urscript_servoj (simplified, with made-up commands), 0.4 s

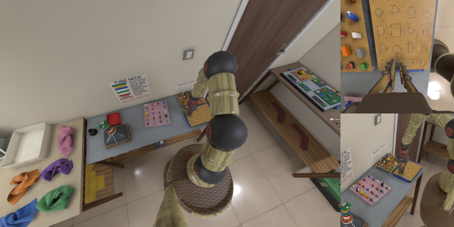R joints 14 24 41 97 1 18 69, 500 -116 63, 0 0 -100, -99 -10 0, 11. Torso joints 265. Camera 42 175 998, 47 -11 -88, -22 -97 0
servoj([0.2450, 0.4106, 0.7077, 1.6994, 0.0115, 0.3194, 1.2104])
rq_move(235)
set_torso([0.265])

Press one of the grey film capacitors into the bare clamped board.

servoj([0.2427, 0.4326, 0.7156, 1.6858, 0.0112, 0.3033, 1.2130])
rq_move(255)
